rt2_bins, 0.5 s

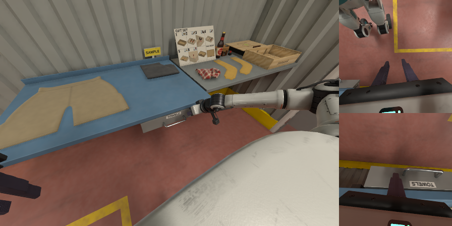R 504 -418 755, 59 0 -80, 12 99 9, 0. L 359 239 948, 0 0 -100, 1 100 0, 45. Base. Head -32 46. Camera 138 -42 1282, 59 -37 -72, -52 -85 0

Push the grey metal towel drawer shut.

0 134 127 127 128 128 128 255 128 128 128 128 128 128 164 128 128 128 128 128
